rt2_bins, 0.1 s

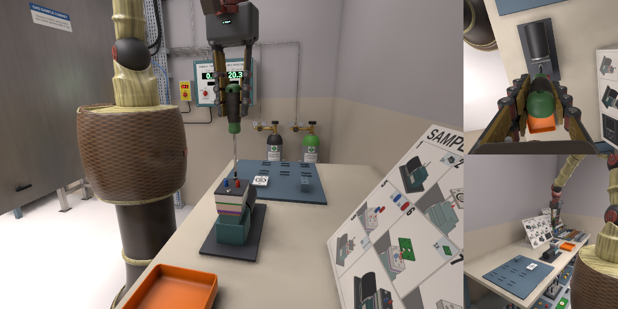R 415 -423 299, -1 1 -100, 93 -36 -1, 30. Camera 426 -908 336, -4 96 -28, 100 3 -3

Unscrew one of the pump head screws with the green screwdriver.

0 128 128 129 128 128 91 255
